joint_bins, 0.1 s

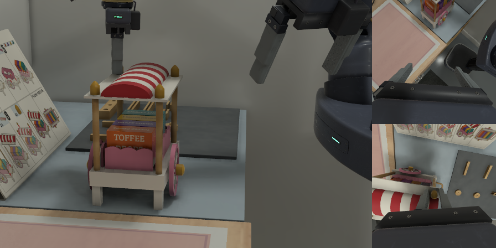R joints -28 55 -25 60 1 71 8, 601 -81 224, 2 0 -100, 8 -100 0, 26. L joints 37 2 -3 97 13 74 -107, 356 405 314, 22 -41 -88, -88 -47 0, 110. Torso joints 566. Base. Camera 546 1111 444, -7 -96 -28, -100 7 2

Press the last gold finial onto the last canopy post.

128 125 128 125 127 134 128 153 128 128 128 128 128 128 128 255 128 128 128 128
